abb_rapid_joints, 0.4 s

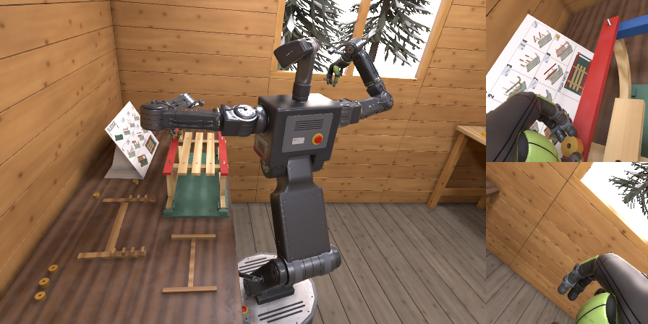R joints 84 77 -28 114 84 -115 38, 360 -402 479, 0 0 -100, 98 -18 0, 34, tips 15 22 125, 24 71 126, 6 72 126, -10 40 66, -22 39 60. L joints 110 82 -116 121 53 -71 74, 442 403 219, 0 1 -100, -88 -47 0, 18, tips 16 -31 124, 23 -63 125, 6 -65 125, -10 -41 58, -22 -41 53. Torso joints 457. Base. Camera -917 616 831, 80 -35 -48, -36 -93 7
T_ROB_R: MoveAbsJ [83.6,76.8,-27.9,113.9,83.9,-114.8,37.9], vmax, fine, tool0;
T_ROB_R: g_MoveTo 34.2;
T_ROB_R: Set_thumb [15.2,22.2,124.7];
T_ROB_R: Set_index [24.1,71.1,125.9];
T_ROB_R: Set_middle [6.0,71.6,125.5];
T_ROB_R: Set_ring [-9.9,40.0,65.9];
T_ROB_R: Set_little [-21.5,38.8,59.8];
T_ROB_L: MoveAbsJ [109.8,82.0,-115.5,120.9,53.4,-71.0,74.4], vmax, fine, tool0;
T_ROB_L: g_MoveTo 18.0;
T_ROB_L: Set_thumb [16.4,-30.9,123.7];
T_ROB_L: Set_index [23.2,-63.1,124.6];
T_ROB_L: Set_middle [5.7,-64.8,125.3];
T_ROB_L: Set_ring [-9.8,-40.9,57.9];
T_ROB_L: Set_little [-21.6,-41.0,52.7];
Set_torso [457.3];
Set_base [0.0,0.0,0.0];

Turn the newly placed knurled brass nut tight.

T_ROB_R: MoveAbsJ [83.6,76.7,-27.9,113.8,83.8,-114.8,37.8], vmax, fine, tool0;
T_ROB_R: g_MoveTo 34.6;
T_ROB_R: Set_thumb [15.2,22.0,124.7];
T_ROB_R: Set_index [24.1,71.5,125.9];
T_ROB_R: Set_middle [5.9,71.3,125.6];
T_ROB_R: Set_ring [-9.9,39.9,65.9];
T_ROB_R: Set_little [-21.1,38.7,59.3];
T_ROB_L: MoveAbsJ [108.3,89.4,-112.5,113.0,78.3,-50.0,15.9], vmax, fine, tool0;
T_ROB_L: g_MoveTo 3.4;
T_ROB_L: Set_thumb [13.6,-40.6,120.9];
T_ROB_L: Set_index [22.5,-58.3,123.1];
T_ROB_L: Set_middle [5.8,-57.8,122.5];
T_ROB_L: Set_ring [-9.8,-41.9,55.9];
T_ROB_L: Set_little [-21.6,-42.0,50.7];
